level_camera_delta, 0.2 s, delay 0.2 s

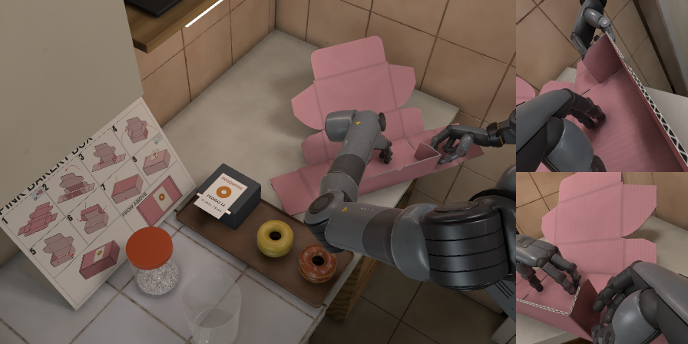R 481 1060 909, -67 60 -44, -49 10 87, 10, tips 14 35 121, 25 64 124, 6 58 120, -14 42 56. L 304 1088 905, 2 100 1, -86 2 -52, 90, tips 16 8 123, 28 -98 125, 6 -100 124, -13 -40 65. Base. Camera 1995, 0 78 63, 100 -1 0

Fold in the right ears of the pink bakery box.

R553499552506504494521t502488502i501507500m500512504r500498509 L499511497498500500497t501496501i500501500m500500501r500500500 B500500499
